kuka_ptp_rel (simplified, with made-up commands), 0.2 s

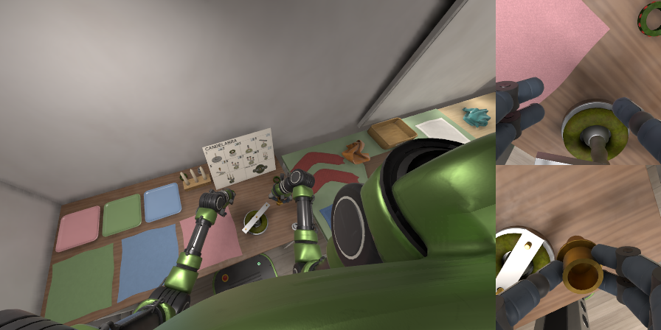R joints 25 -16 110 35 -93 88, 357 -291 207, 0 -9 -100, -37 -93 8, 20, tips 0 -18 145, 12 19 147, -12 19 146. L joints -33 -3 90 16 -50 154, 425 -33 167, 0 0 -100, 60 -80 0, 55, tips 0 37 145, 12 -36 146, -12 -35 146. Torso joints 841. Base. Head -20 58. Camera 97 -24 1073, 50 -18 -85, -34 -94 0

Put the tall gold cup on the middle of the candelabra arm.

R: PTP_REL {A1 -3.14, A2 -0.26, A3 0.32, A4 -0.27, A5 -2.27, A6 -3.27}
R: GRIP(5.2)
L: GRIP(55.5)
